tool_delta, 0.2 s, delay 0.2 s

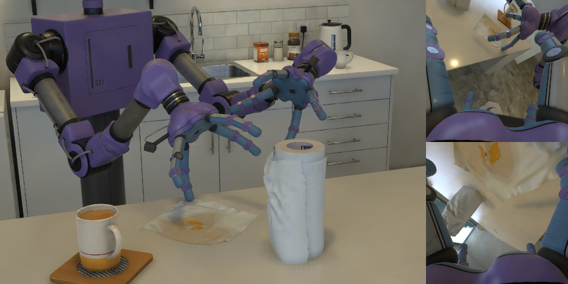R 13 502 1422, 55 71 -44, 63 0 78, 195, tips 0 -137 159, 137 -1 162, 0 137 162, -137 0 162. L 145 449 1690, -55 44 -71, -35 -89 -29, 195, tips 0 110 179, 145 0 159, 0 -110 179, -146 0 157. Camera 1633, -1 29 96, 100 2 0

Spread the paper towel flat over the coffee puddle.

R500501500500500500500t500500500i502501499m500501499r499500500 L500500500500500500499i502500498m500500500r500500500
